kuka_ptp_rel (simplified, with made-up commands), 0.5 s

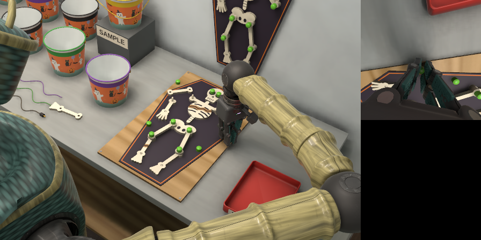R joints 97 33 79 103 95 82 -5, 728 -42 34, 0 0 -100, -96 28 0, 10. Torso joints 511. Camera -102 -589 1057, 53 47 -70, 70 -71 5

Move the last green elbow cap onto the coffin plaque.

PTP_REL {A1 -0.30, A2 0.12, A3 -0.22, A4 0.02, A5 -0.32, A6 -0.50, A7 -0.05}
GRIP(27.6)
